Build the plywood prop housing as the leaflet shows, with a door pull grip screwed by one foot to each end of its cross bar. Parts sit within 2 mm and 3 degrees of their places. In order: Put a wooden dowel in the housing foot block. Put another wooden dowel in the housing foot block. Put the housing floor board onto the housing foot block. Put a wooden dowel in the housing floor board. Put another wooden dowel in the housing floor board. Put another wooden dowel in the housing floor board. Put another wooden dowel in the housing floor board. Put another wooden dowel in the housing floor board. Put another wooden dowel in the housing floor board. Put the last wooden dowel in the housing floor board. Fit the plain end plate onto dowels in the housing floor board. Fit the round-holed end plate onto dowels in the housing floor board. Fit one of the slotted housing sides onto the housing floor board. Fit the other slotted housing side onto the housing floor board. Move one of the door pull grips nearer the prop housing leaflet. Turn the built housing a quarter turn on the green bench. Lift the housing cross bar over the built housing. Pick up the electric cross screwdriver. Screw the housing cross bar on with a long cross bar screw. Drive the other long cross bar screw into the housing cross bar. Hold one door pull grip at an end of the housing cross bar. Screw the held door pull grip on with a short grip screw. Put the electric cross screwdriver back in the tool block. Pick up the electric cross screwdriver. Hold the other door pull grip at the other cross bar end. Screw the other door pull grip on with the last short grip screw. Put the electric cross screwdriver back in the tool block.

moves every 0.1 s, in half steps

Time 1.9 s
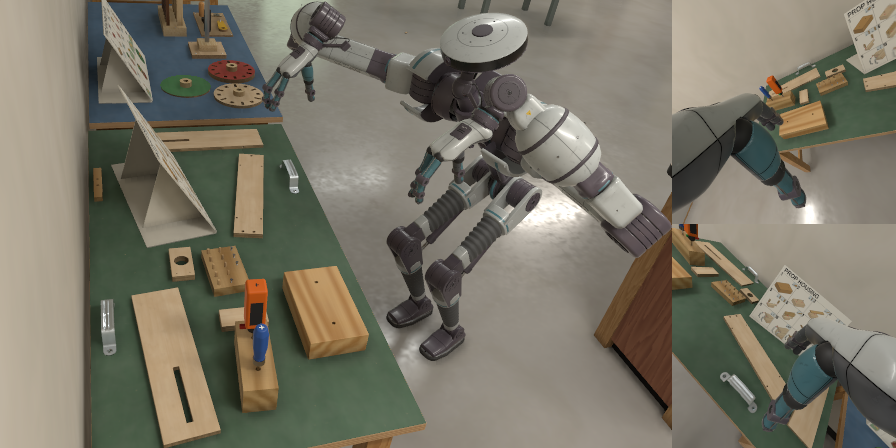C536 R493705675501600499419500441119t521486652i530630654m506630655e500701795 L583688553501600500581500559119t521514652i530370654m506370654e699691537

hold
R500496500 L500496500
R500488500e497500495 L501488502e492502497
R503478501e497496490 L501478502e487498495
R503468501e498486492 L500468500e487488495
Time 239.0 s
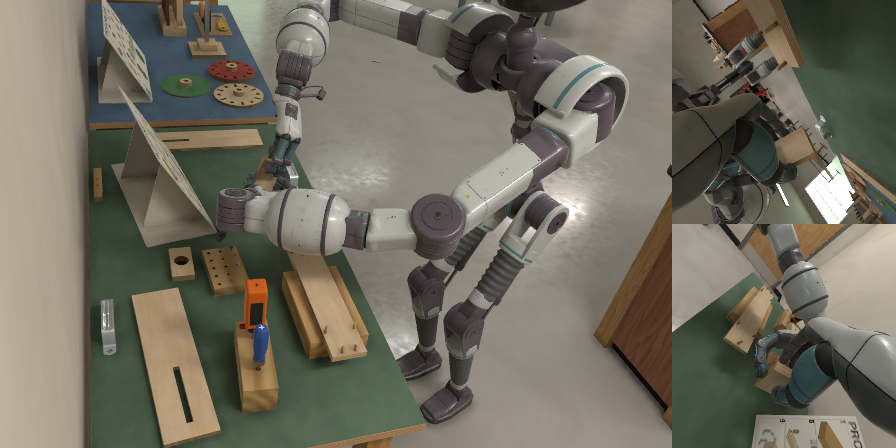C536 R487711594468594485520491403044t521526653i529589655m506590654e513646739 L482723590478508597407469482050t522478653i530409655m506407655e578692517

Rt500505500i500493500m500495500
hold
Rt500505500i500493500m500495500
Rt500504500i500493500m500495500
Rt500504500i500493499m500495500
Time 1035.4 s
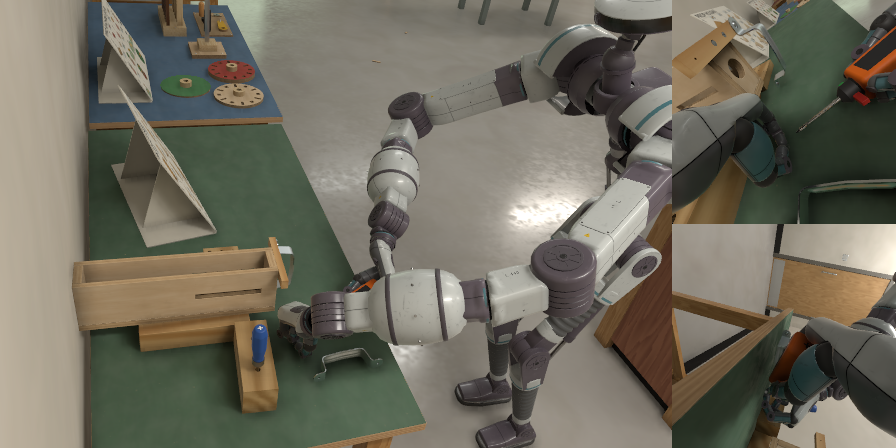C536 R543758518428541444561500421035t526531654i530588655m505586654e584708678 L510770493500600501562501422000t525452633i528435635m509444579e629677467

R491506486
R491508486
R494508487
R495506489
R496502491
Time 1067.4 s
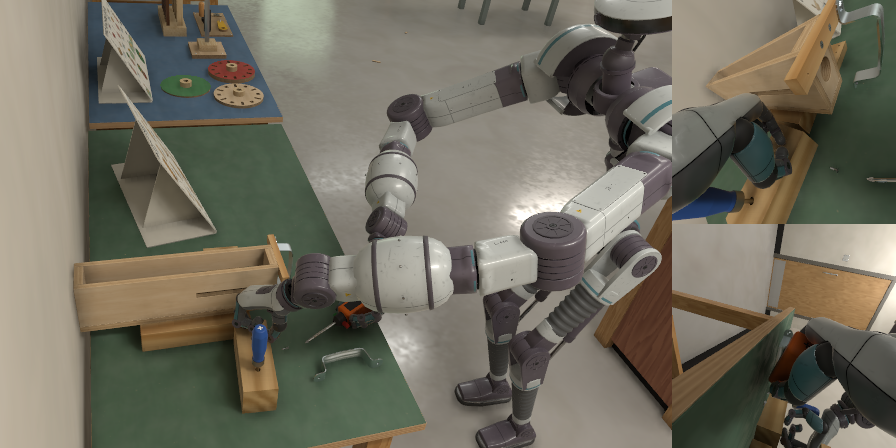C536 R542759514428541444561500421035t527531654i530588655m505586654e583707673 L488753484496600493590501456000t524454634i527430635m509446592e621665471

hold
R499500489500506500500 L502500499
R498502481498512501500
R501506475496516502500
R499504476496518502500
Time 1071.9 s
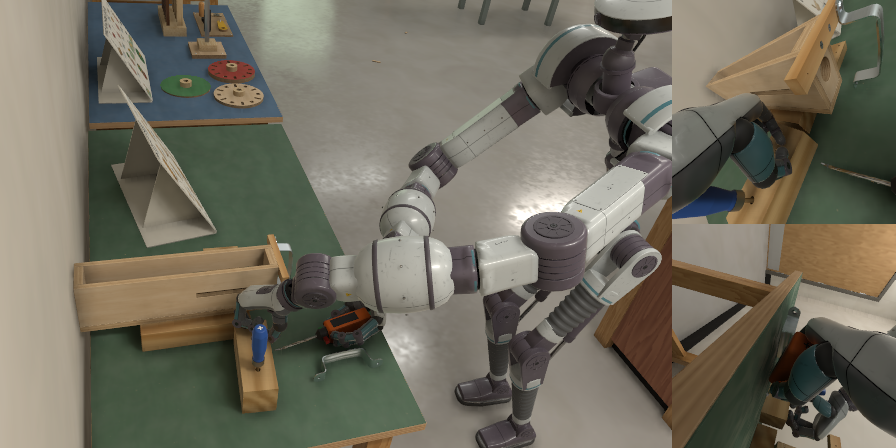C536 R533761501414537464537497407035t526531654i530588655m505586654e604735652 L489752484496600493590501456000t524454634i527429635m509446592e621665471

R492500497
R492500497
R495500498
R495498498
R495498498
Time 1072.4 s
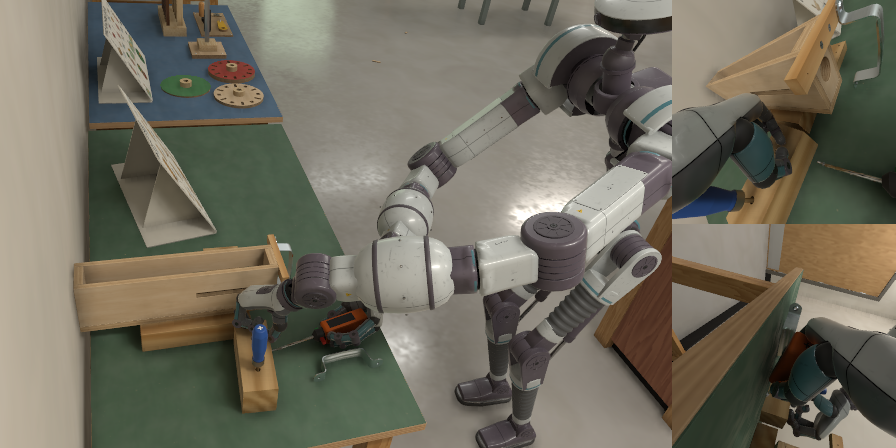C536 R531761500414537464537497407035t526531654i530588655m505586654e603734651 L488752484496600493590501456000t524454634i527429635m509446592e621665471

R492498497
R494498496
hold
hold
R498500501
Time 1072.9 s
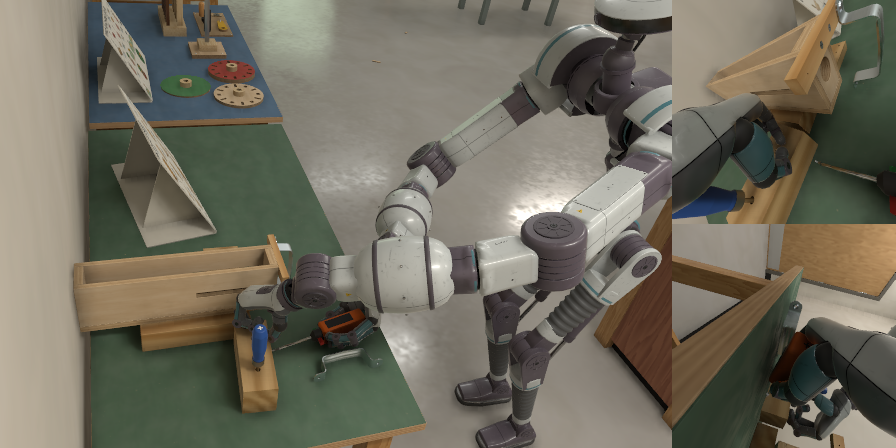C536 R530761500414537464537497407035t526531654i530588655m505586654e602733650 L488752484496600493590501456000t524454634i527429635m509446592e621665471

hold
hold
hold
L500504500
L500508500
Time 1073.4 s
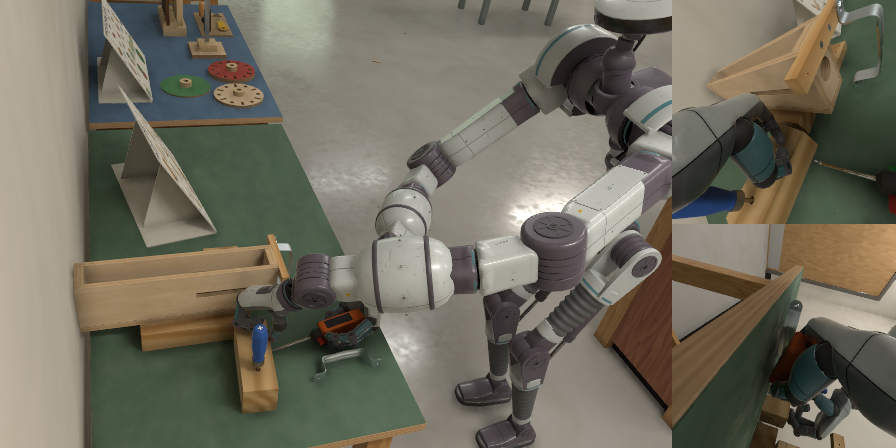C536 R530761500414537464537497407035t526531654i530588655m505586654e602733650 L488752484496600493590501456000t524454634i527429635m509446592e621665471

L500510500
L502510499i500500501
L502510499499500498500
Lt501500500
hold
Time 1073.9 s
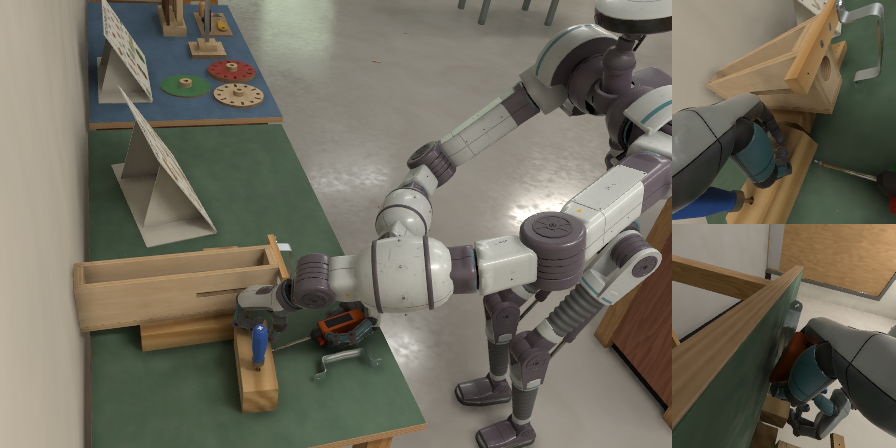C536 R530761500414537464537497407035t526531654i530588655m505586654e602733650 L488753484496600493590501456000t524454633i527430635m509446592e620666471

R500498500 L502510499
Li499499502
R497500499
R495500498 Lt500500499i499498502
hold
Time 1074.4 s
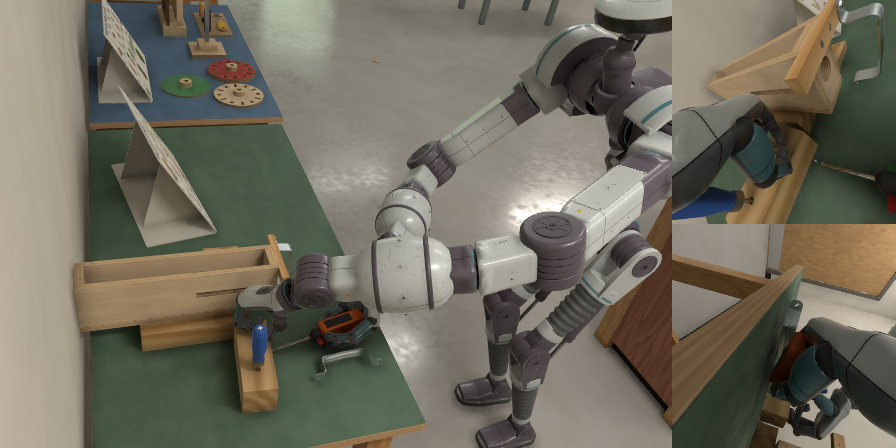C536 R529761500414537464537497407035t526531654i530588655m505586654e602733650 L488753484496600493590501456000t524454633i527430635m509446592e620666471

R496500497
R495500498t501528492 Lt500500501
Lt500500501
R495500498 Li499498503
R495500498
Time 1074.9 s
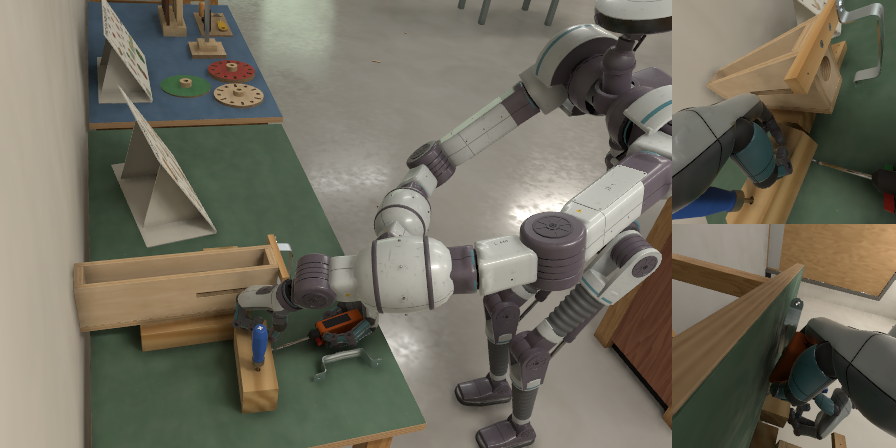C536 R529761500414537464537497407035t526531654i530588655m505586654e602732650 L488753484496600493590501456000t524454633i527429635m509446592e620666471

R493500499
R491502500
R491502500
Li499498502
R490502498
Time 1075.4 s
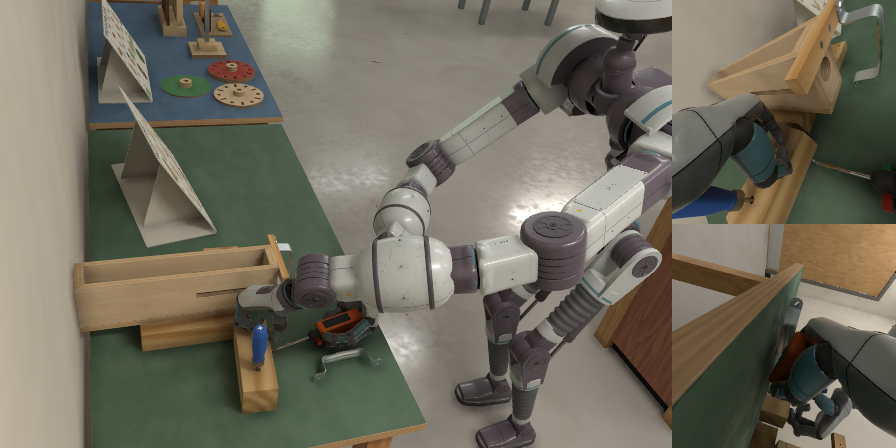C536 R529761499414537464538496407035t526531654i530588655m505586654e601732650 L489752484496600493590501456000t524454633i527429636m509446592e620666471

R490504498
R491504500
hold
hold
hold
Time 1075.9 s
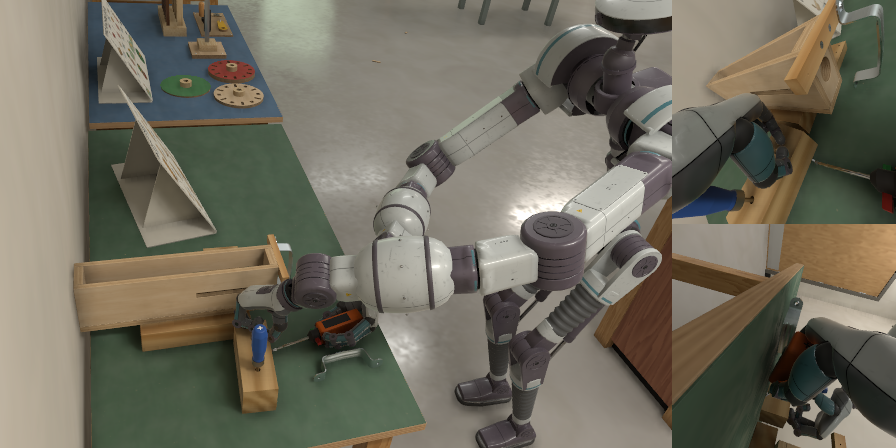C536 R528761499414537464538496407035t526531654i530588655m505586654e601732650 L489752484496600493590501456000t524454634i527429636m509446592e621666471

R494502501
R496502500
R498502501
R500502500
R500502500
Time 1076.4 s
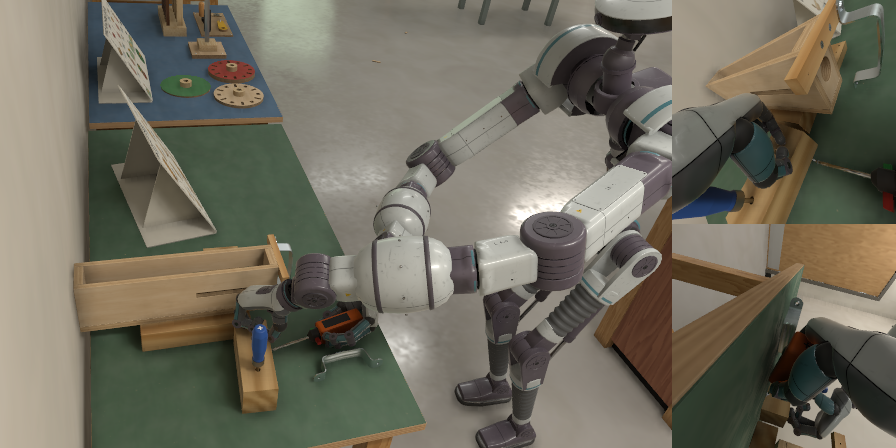C536 R528761500414537464537497407035t526531654i530588655m505586654e601732650 L488753484496600493590501456000t524454634i527430635m509446592e620666471

hold
hold
hold
hold
hold
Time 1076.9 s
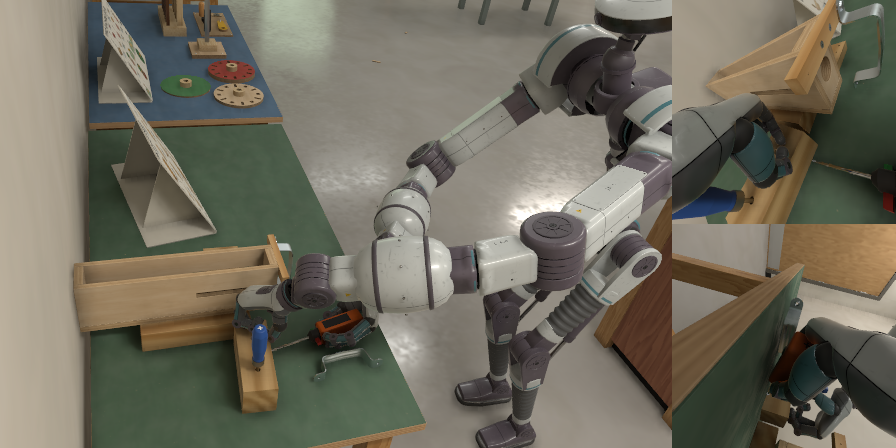C536 R529761500414537464537497407035t526531654i530588655m505586654e601732650 L488753484496600493590501456000t524454634i527430635m509446592e620666471

R499500498
hold
Li499497503
hold
hold
R503500501 L502508499
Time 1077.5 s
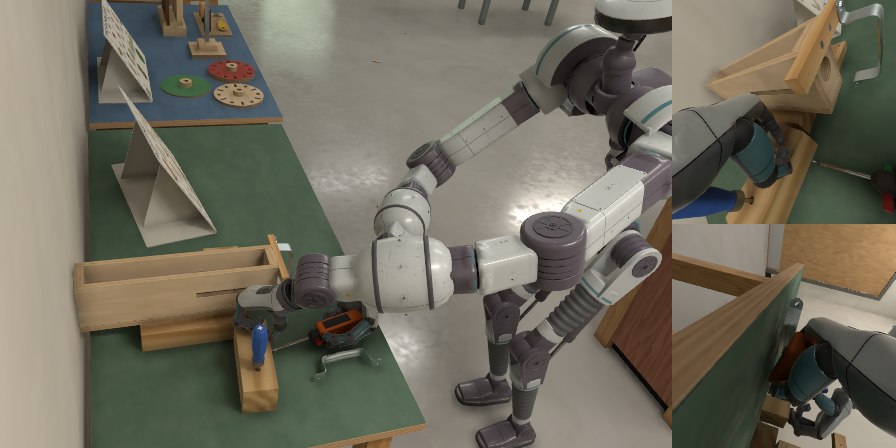C536 R529761499414537464537497407035t526531654i530588655m505586654e601732650 L488752484496600493590501456000t524454634i527429635m509446592e621666471

R505500502 L502504499
R508498503 L502502499
R511496504 L499500498i499497502
R513494505 L499500498
R514494506 L500500500
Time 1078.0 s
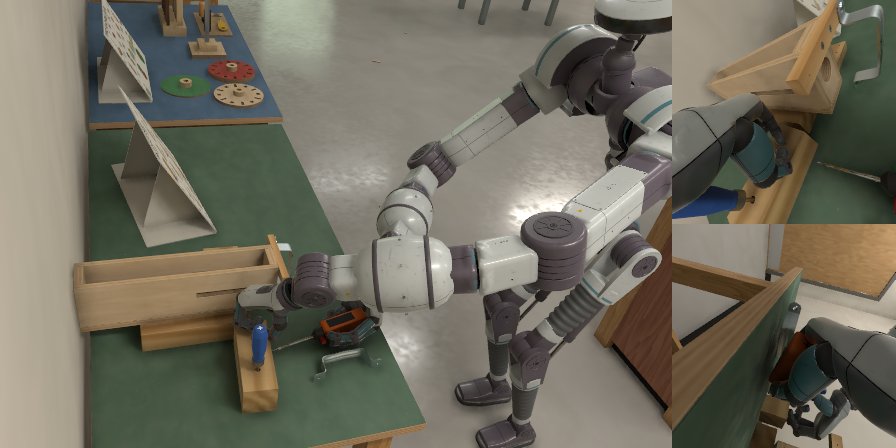C536 R531761500414537464537497407035t526531654i530588655m505586654e603733651 L489752484496600493590500456000t524454634i527428637m509446592e621665471

R514492506
R512494506
R506496504 Li500499500
R504498503 Li500500499
Li500501499
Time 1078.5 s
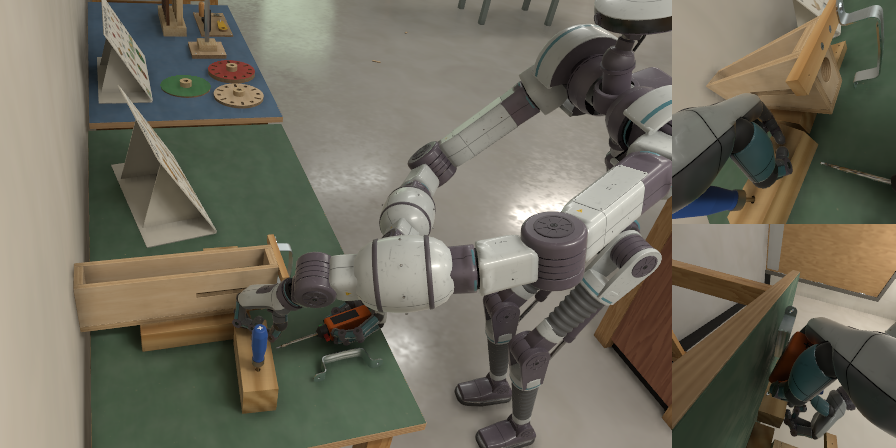C536 R533760501414537464537497407035t526531654i530588655m505586654e603734653 L489752484496600493590500456000t524454634i527427637m509446592e621665471

hold
Li500502499
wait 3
R513488509
R527476518
R534468524
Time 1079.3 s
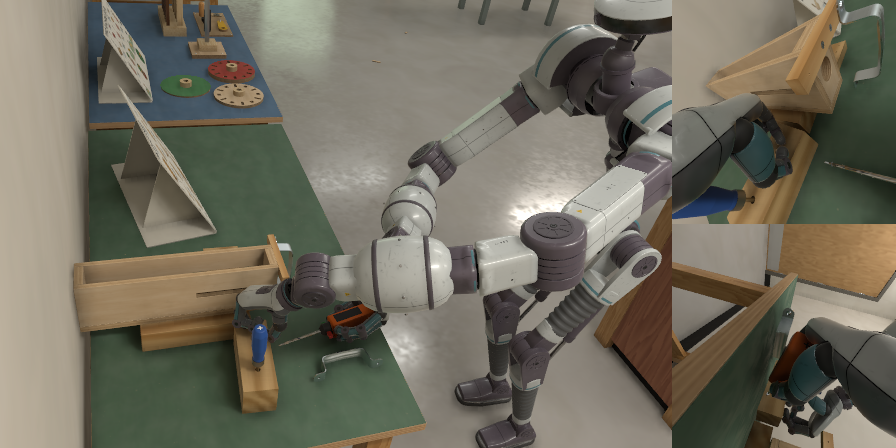C536 R536758503414537464537497407035t526531654i530588655m505586654e604735655 L488752484496600493590500456000t524454634i527429636m509446592e621665471

R534464526
R534460530496500500500
R538454537489502501500
R535442550486504502500
R526426559481504502500
